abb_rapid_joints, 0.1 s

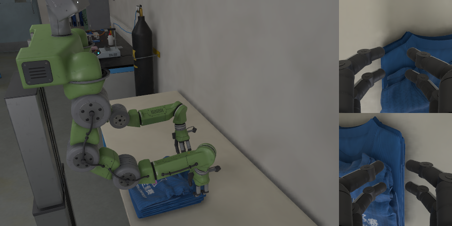R joints 4 -16 53 61 160 118 -130, 485 -139 121, 5 33 -94, 0 -94 -33, 30, tips 18 -23 146, 18 22 147, -18 23 147, -18 -22 147. L joints -2 -4 51 46 156 109 -123, 536 134 105, 5 -20 -98, 0 -98 20, 30, tips 18 23 147, 18 -23 147, -18 -23 147, -18 23 147. Torso joints 840. Base. Camera 50 -985 982, 30 84 -46, 94 -34 0
T_ROB_R: MoveAbsJ [3.6,-15.8,52.6,61.5,159.7,118.2,-130.4], vmax, fine, tool0;
T_ROB_R: g_MoveTo 29.7;
T_ROB_R: Set_thumb [18.4,-23.3,146.4];
T_ROB_R: Set_index [18.4,22.3,146.7];
T_ROB_R: Set_middle [-18.4,22.5,146.7];
T_ROB_R: Set_ring [-18.4,-22.5,146.8];
T_ROB_L: MoveAbsJ [-1.7,-4.3,51.2,46.4,156.3,109.4,-122.7], vmax, fine, tool0;
T_ROB_L: g_MoveTo 30.4;
T_ROB_L: Set_thumb [18.3,23.2,146.7];
T_ROB_L: Set_index [18.4,-23.2,146.6];
T_ROB_L: Set_middle [-18.4,-23.3,146.5];
T_ROB_L: Set_ring [-18.4,23.3,146.5];
Set_torso [839.7];
Set_base [0.0,0.0,0.0];

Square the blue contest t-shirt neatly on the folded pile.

T_ROB_R: MoveAbsJ [7.9,-14.9,46.9,64.7,165.0,118.2,-134.2], vmax, fine, tool0;
T_ROB_R: g_MoveTo 14.1;
T_ROB_R: Set_thumb [18.4,-18.3,145.4];
T_ROB_R: Set_index [18.4,14.8,144.7];
T_ROB_R: Set_middle [-18.4,15.0,144.7];
T_ROB_R: Set_ring [-18.4,-14.4,144.8];
T_ROB_L: MoveAbsJ [-0.4,-2.9,48.4,45.8,160.5,106.2,-122.9], vmax, fine, tool0;
T_ROB_L: g_MoveTo 15.0;
T_ROB_L: Set_thumb [18.3,17.7,145.7];
T_ROB_L: Set_index [18.4,-15.7,145.1];
T_ROB_L: Set_middle [-18.4,-17.6,145.0];
T_ROB_L: Set_ring [-18.4,16.2,145.0];
Set_base [0.2,0.0,0.0];
